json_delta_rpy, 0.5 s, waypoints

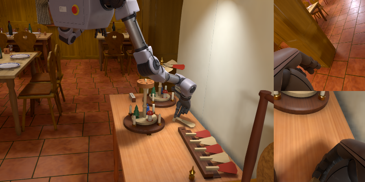R 371 -393 859, -41 18 -89, 91 17 -38, 7, tips 15 36 124, 21 59 125, 5 58 125, -11 40 63, -27 38 57. L 593 425 1247, 0 0 -100, -100 0 0, 96, tips 15 12 123, 26 -105 124, 5 -106 125, -16 -106 122, -40 -102 103. Base. Camera -899 -952 1526, 78 52 -35, 57 -82 3

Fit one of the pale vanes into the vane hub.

{"right": {"position": {"x": 5.4, "y": 10.5, "z": 83.6}, "rotation": {"roll": -3.5, "pitch": -4.8, "yaw": -10.1}, "grip": 0.00, "thumb": {"thumb_x": 4.2, "thumb_y": 32.4, "thumb_z": -16.5}, "index": {"index_x": -1.0, "index_y": -17.0, "index_z": -6.9}, "middle": {"middle_x": 0.0, "middle_y": -17.0, "middle_z": -9.0}, "ring": {"ring_x": 0.0, "ring_y": 0.0, "ring_z": -5.1}, "little": {"little_x": 0.0, "little_y": 0.0, "little_z": -2.8}}, "left": {"position": {"x": -0.1, "y": 0.0, "z": -0.4}}, "base": {"forward": -0.2, "left": 0.0, "turn_left": 0.0}}
